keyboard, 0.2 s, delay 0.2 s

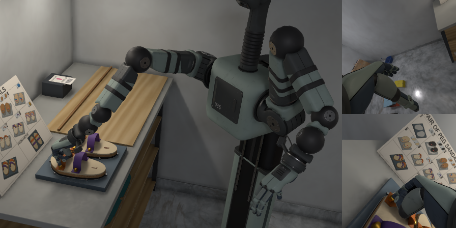R -320 981 1361, -3 100 -2, -98 -3 20, 0, tips 17 37 68, 15 39 104, 5 36 62, -8 34 56. L 324 755 939, 0 100 1, 82 -1 57, 81, tips 13 10 103, 18 -89 104, 3 -90 105, -11 -90 102. Base. Camera 1051, 4 48 88, 100 -9 0

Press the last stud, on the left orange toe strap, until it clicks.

R> d4 r25 s1 L> a1
